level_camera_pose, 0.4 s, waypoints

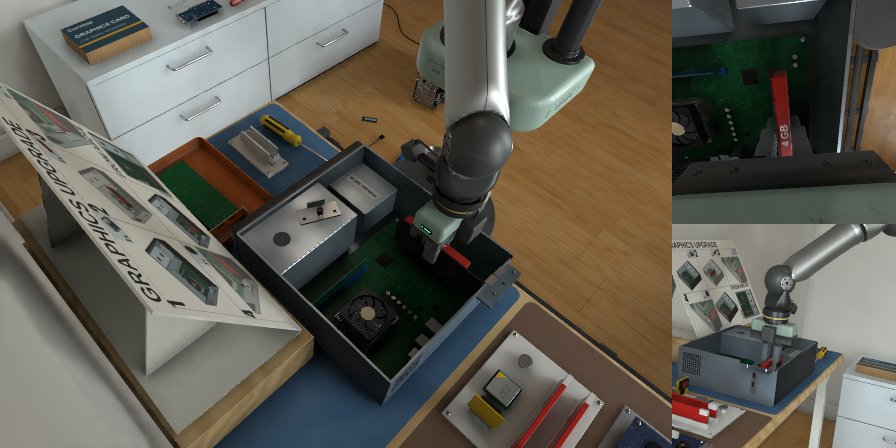R 183 630 413, 0 100 0, 71 0 70, 16. Camera 693, 4 81 59, 100 -5 0
R546658353500600500571500570016

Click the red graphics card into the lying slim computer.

R546660353500600499571500570000
